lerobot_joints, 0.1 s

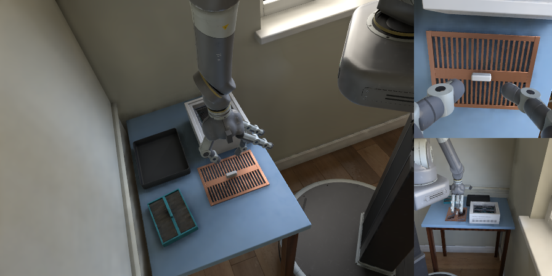R joints -51 58 -28 123 77 27 84, 432 166 97, 1 0 -100, -76 -65 -1, 45, tips 0 -35 176, 30 124 157, 0 33 178, -30 124 157. Torso joints 949. Base. Camera 151 670 806, 38 -57 -73, -90 -39 -17
{"j1.pos": -50.8, "j2.pos": 57.7, "j3.pos": -27.9, "j4.pos": 122.6, "j5.pos": 77.3, "j6.pos": 27.1, "j7.pos": 83.9, "grip.pos": 30, "thumb_x.pos": 0.0, "thumb_y.pos": -35.3, "thumb_z.pos": 175.8, "index_x.pos": 30.3, "index_y.pos": 124.2, "index_z.pos": 157.4, "middle_x.pos": 0.0, "middle_y.pos": 33.1, "middle_z.pos": 177.8, "ring_x.pos": -30.3, "ring_y.pos": 124.2, "ring_z.pos": 157.4, "t1.pos": 949.4, "forward.pos": 0.0, "left.pos": 0.0, "turn_left.pos": 0.0}

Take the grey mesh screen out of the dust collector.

{"j1.pos": -48.3, "j2.pos": 55.5, "j3.pos": -31.4, "j4.pos": 122.7, "j5.pos": 69.9, "j6.pos": 30.4, "j7.pos": 84.7, "grip.pos": 29, "thumb_x.pos": 0.0, "thumb_y.pos": -35.6, "thumb_z.pos": 175.5, "index_x.pos": 30.3, "index_y.pos": 124.8, "index_z.pos": 157.4, "middle_x.pos": 0.0, "middle_y.pos": 32.2, "middle_z.pos": 178.3, "ring_x.pos": -30.3, "ring_y.pos": 124.8, "ring_z.pos": 157.4, "t1.pos": 949.3, "forward.pos": 0.3, "left.pos": 0.0, "turn_left.pos": 0.0}
